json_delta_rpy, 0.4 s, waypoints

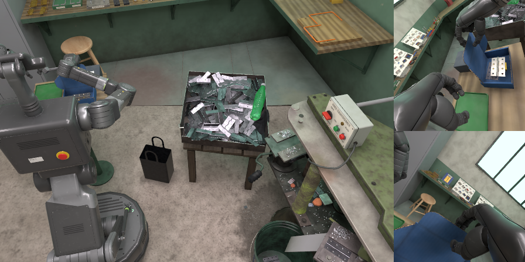R 596 -27 1016, 48 0 -88, 88 0 48, 20, tips 15 28 124, 24 63 125, 7 64 125, -10 40 66, -21 39 59. L 576 175 1018, 0 0 -100, -61 79 0, 31, tips 15 -24 124, 24 -69 125, 6 -70 125, -10 -40 66, -22 -39 59. Base. Camera -900 -457 2017, 66 -11 -74, -19 -98 -2

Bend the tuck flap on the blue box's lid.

{"right": {"position": {"x": -10.9, "y": 0.3, "z": -3.8}, "rotation": {"roll": 0.0, "pitch": -13.1, "yaw": 0.2}, "grip": 0.08, "thumb": {"thumb_x": 0.1, "thumb_y": 6.6, "thumb_z": 0.0}, "index": {"index_x": 0.0, "index_y": -8.2, "index_z": 0.1}, "middle": {"middle_x": 0.0, "middle_y": -6.5, "middle_z": 0.0}, "ring": {"ring_x": 0.0, "ring_y": 0.0, "ring_z": -0.2}, "little": {"little_x": 0.6, "little_y": 0.1, "little_z": -0.6}}, "left": {"position": {"x": 0.0, "y": 0.0, "z": -0.1}, "rotation": {"roll": 0.0, "pitch": 0.1, "yaw": 0.0}, "grip": 0.32, "thumb": {"thumb_x": 0.1, "thumb_y": 0.2, "thumb_z": 0.0}, "index": {"index_x": -0.1, "index_y": 0.3, "index_z": 0.1}, "ring": {"ring_x": 0.0, "ring_y": -0.1, "ring_z": -0.6}, "little": {"little_x": 0.3, "little_y": -0.7, "little_z": -0.4}}, "base": {"forward": 0.0, "left": 0.1, "turn_left": 0.0}}
